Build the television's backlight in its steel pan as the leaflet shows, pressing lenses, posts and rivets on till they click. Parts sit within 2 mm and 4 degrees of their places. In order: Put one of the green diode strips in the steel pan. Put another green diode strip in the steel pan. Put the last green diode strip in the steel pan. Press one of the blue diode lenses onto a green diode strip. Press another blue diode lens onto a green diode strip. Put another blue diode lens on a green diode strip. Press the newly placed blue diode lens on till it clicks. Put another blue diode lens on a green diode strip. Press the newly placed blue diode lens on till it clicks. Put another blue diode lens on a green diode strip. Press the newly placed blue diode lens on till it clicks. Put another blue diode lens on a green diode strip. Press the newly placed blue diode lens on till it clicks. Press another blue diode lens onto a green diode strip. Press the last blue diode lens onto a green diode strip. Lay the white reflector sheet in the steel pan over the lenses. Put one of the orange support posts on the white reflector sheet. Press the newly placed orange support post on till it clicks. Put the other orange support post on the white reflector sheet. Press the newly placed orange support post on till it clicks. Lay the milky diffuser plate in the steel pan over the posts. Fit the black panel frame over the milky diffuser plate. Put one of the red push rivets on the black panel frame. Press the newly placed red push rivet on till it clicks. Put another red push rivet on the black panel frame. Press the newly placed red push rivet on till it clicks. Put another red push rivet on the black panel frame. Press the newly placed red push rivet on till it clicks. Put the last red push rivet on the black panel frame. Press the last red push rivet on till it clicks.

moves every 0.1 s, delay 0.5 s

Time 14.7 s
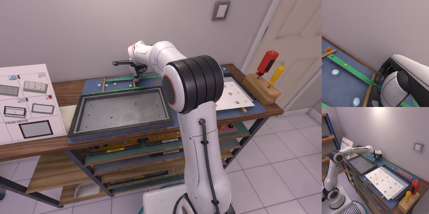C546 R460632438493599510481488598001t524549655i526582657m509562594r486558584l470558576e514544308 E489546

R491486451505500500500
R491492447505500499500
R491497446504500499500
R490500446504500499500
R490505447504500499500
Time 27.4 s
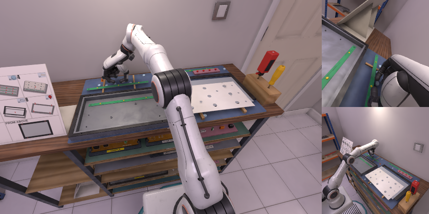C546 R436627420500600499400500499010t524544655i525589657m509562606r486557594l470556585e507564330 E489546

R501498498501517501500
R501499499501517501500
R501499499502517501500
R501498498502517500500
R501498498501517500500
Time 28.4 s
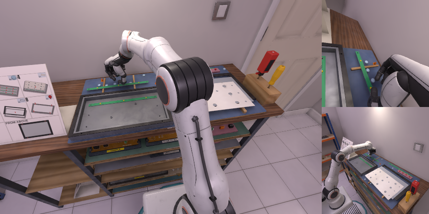C546 R437625420497600501419497559010t524544655i525589657m509562606r486557594l470556585e511546310 E489546

R500500498501517499500
R501499498501517499500
R501498499501516499500
R501499499501513499500
R501499499501510499500
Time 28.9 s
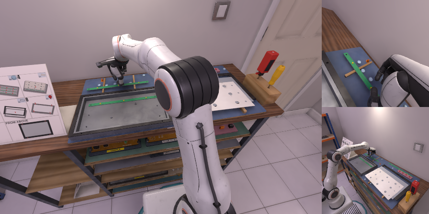C546 R437625420497600503446496584011t524544655i525589657m509562606r486557594l470556585e511543304 E489546

hold
R501499500500502500500
hold
hold
R502506498499499499500
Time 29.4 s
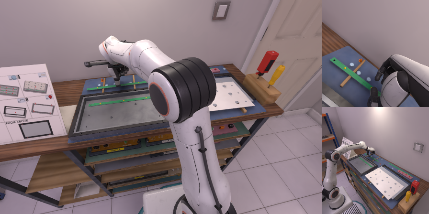C546 R437625420498600505474495596011t524544655i525589657m509562606r486557594l470556585e508543301 E489546

R502512497497500499500
R502514498
R502511499
R502506499
R501503499
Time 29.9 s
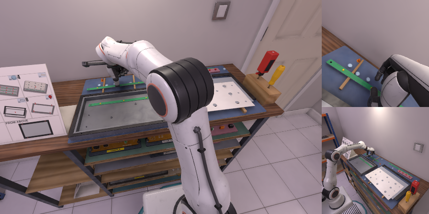C546 R437625420499600505479494598011t524544655i525589657m509562606r486557594l470556585e508543301 E489546

hold
hold
Rt500504500i500497500
Rt500507500i500494500
Rt500506500
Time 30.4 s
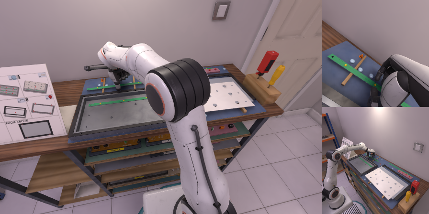C546 R437632419500600503479497598011t524544655i525589657m509562606r486557594l470556585e507544303 E489546

Ri501494500
Rt500502500i501494499
Rt500498500i500497499
Rt500501499i500497498m500500499r500501499l501500499
Rt501504497i501495497m500500496r500500496l501500496
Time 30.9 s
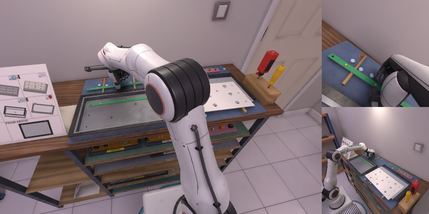C546 R437632419500600503479497598006t524547655i525587657m509561605r486557594l470556585e507544303 E489546

Rt501508496i501493496m500499495
Rm500500495r500500496l501501496
Rt501509496i502491496m500500495r500500496l501501496
Rm500500495r500501496
Rm500500496r500501496l500501497
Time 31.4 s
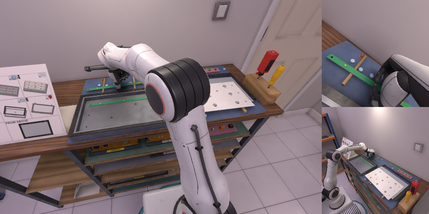C546 R437632419500600503479497598002t524549655i526582657m509561605r486557594l470556584e507544303 E489546

Rm500500496r500501496l500501497
R501496500m500500496r500501496l500501497
R501492499m500500496r500501496l500501497
R503484494
R505478487498500500500i501492496m500502498r499502498l500501498
